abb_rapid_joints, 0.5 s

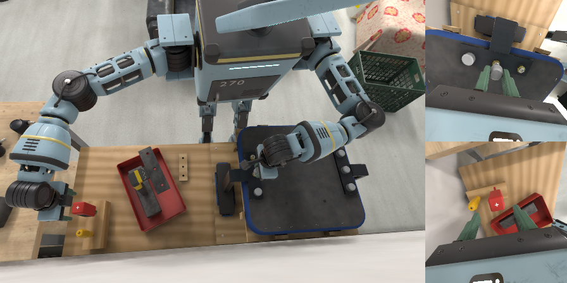R joints 106 73 -97 59 93 -86 -98, 444 -665 1003, 0 0 -100, -100 10 0, 72. L joints 104 14 -88 97 90 -91 -12, 424 -2 1031, 1 -1 -100, -99 10 -1, 27. Torso joints 488. Base. Camera 623 -268 1836, -38 13 -91, 16 98 7
T_ROB_R: MoveAbsJ [106.2,73.0,-96.6,58.9,93.1,-86.0,-98.5], vmax, fine, tool0;
T_ROB_R: g_MoveTo 71.8;
T_ROB_L: MoveAbsJ [104.1,13.6,-88.0,97.3,89.6,-91.4,-12.4], vmax, fine, tool0;
T_ROB_L: g_MoveTo 26.9;
Set_torso [488.5];
Set_base [0.0,0.0,0.0];

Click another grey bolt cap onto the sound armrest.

T_ROB_L: MoveAbsJ [102.9,13.6,-88.8,97.2,88.3,-90.5,-12.5], vmax, fine, tool0;
T_ROB_L: g_MoveTo 0.4;
Set_base [0.1,0.0,0.0];
